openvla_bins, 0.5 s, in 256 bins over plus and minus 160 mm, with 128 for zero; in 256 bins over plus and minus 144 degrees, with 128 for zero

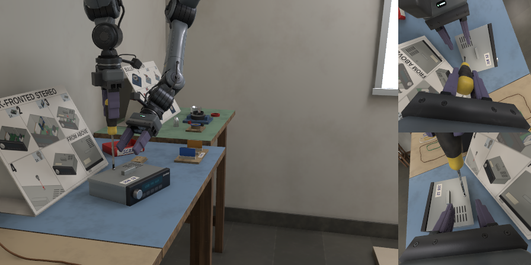R -210 45 1262, -41 73 -54, -87 -13 48, 50. L -244 -55 1179, 0 97 24, 52 21 -83, 30. Base. Camera 1262, 1 -97 -23

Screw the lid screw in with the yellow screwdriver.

128 128 128 128 128 128 134 128 121 126 129 96 120 1 128 128 128
